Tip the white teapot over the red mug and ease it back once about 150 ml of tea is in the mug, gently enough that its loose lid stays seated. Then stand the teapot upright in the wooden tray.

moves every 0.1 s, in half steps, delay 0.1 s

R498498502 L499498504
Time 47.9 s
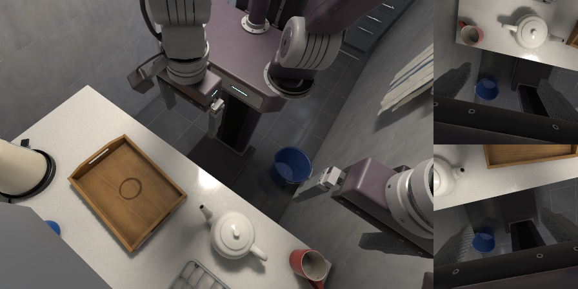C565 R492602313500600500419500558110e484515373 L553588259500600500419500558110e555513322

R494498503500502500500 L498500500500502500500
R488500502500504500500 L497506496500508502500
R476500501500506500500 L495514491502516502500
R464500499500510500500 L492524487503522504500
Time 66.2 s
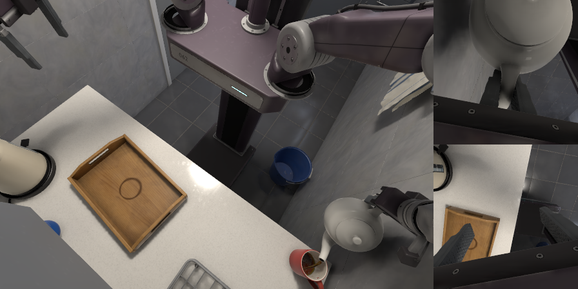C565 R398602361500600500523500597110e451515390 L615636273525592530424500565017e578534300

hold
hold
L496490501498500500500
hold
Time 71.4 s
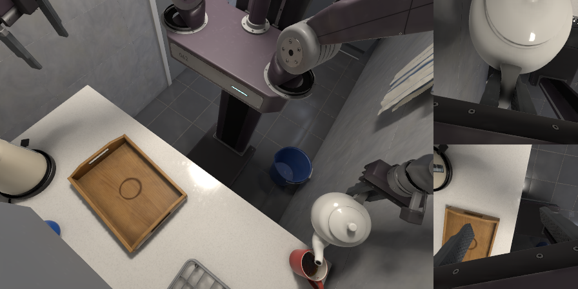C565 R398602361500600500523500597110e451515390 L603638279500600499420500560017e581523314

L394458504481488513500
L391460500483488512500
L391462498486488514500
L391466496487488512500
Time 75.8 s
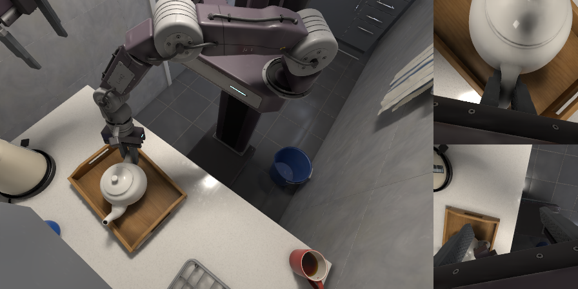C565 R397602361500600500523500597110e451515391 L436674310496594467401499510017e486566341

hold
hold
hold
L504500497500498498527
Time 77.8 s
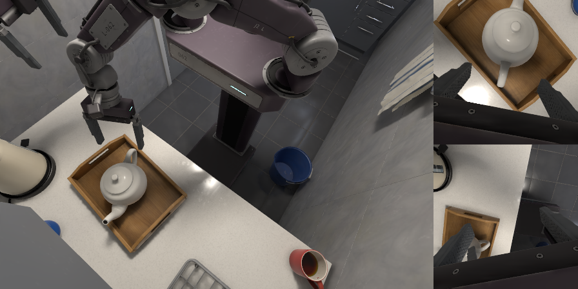C565 R397602361500600500523500597110e451515390 L437643314496594466401499510110e493545344

hold
hold
hold
hold
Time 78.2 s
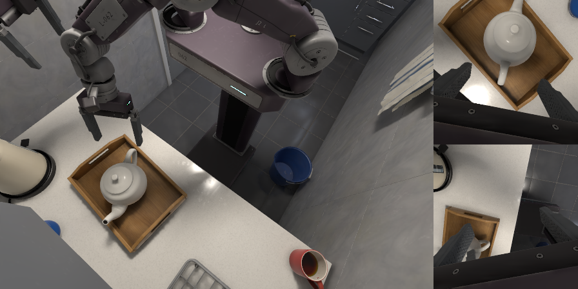C565 R397602361500600500523500597110e451515390 L437639315496594466400500510110e494543345

L504498499
L506498499
L508500497
hold
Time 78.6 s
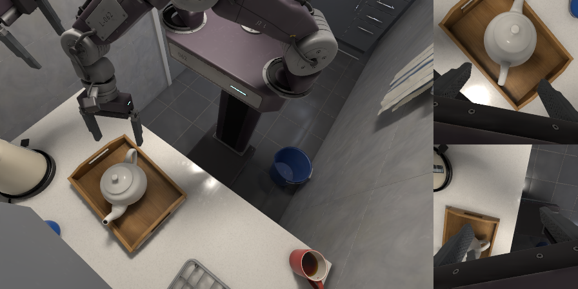C565 R397602361500600500523500597110e451515390 L437639315496594466400500510110e494543345

hold
hold
hold
hold
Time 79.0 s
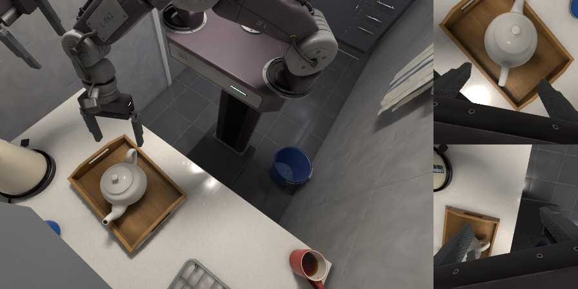C565 R397602361500600500523500597110e451515390 L437640314496594466400500510110e494543344

hold
hold
hold
hold
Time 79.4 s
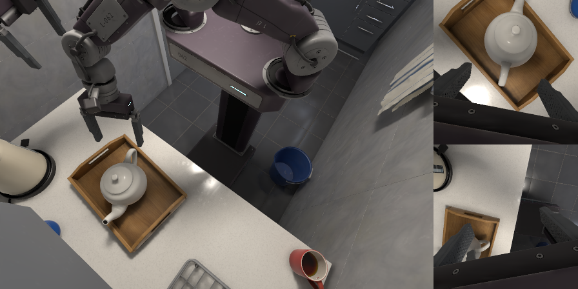C565 R397602361500600500523500597110e451515390 L437640314496594466400500510110e494543344

hold
hold
hold
hold
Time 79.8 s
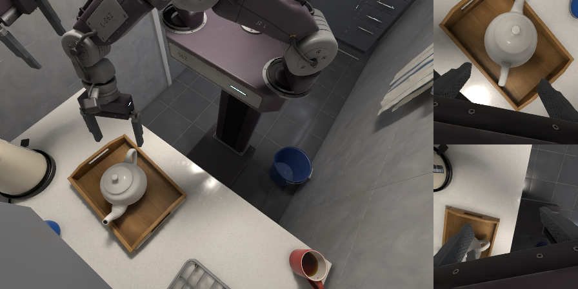C565 R397602361500600500523500597110e451515390 L437640314496594466400500510110e494543344

hold
hold
hold
hold
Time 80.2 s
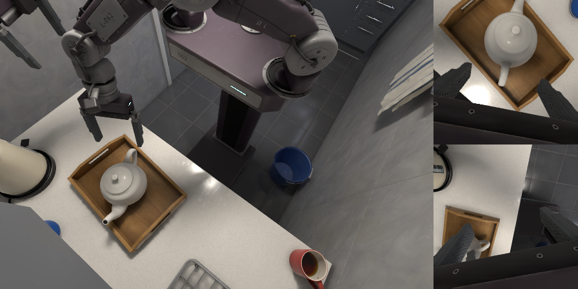C565 R397602361500600500523500597110e451515390 L437640314496594466400500510110e494543344

done
